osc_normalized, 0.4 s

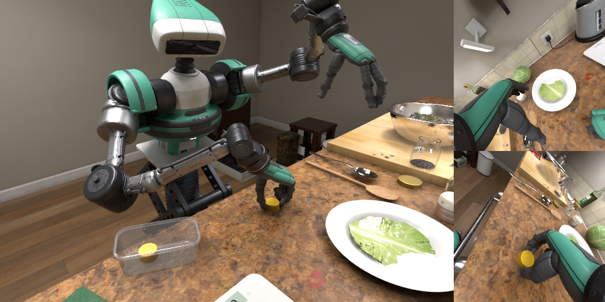R 501 -51 927, 1 -1 -100, 29 96 0, 34, tips 15 22 125, 24 72 125, 7 71 125, -10 41 66, -21 39 59. L 592 70 1196, 0 0 -100, -100 0 0, 96, tips 15 12 123, 21 -106 124, 4 -106 125, -13 -107 122, -28 -104 102. Camera 869 -532 1338, -68 60 -41, 67 75 -1

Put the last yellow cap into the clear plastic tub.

[-0.003, -0.012, 0.067, 0.002, -0.006, 0.014, 0.61, 0.005, 0.048, -0.012, -0.002, -0.018, -0.002, 0.001, -0.021, -0.006, 0.000, 0.000, -0.016, 0.001, 0.000, -0.019, 0.000, 0.000, 0.000, 0.000, 0.000, 0.000, -1.00, 0.000, 0.000, 0.000, 0.000, 0.000, 0.000, 0.000, 0.000, 0.000, 0.000, 0.000, 0.000, 0.000, 0.000, 0.000]
